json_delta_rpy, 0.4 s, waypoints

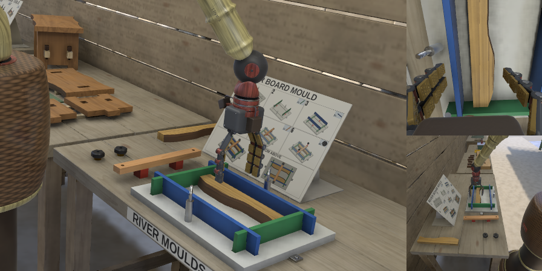R 511 -451 929, 0 0 -100, -100 6 0, 103. Base. Camera -473 -1311 1464, 67 67 -32, 73 -67 10

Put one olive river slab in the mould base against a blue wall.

{"arm": {"position": {"x": 1.7, "y": 0.5, "z": -38.3}, "rotation": {"roll": 0.1, "pitch": 0.2, "yaw": 0.0}}, "base": {"forward": 0.3, "left": 0.0, "turn_left": 0.0}}
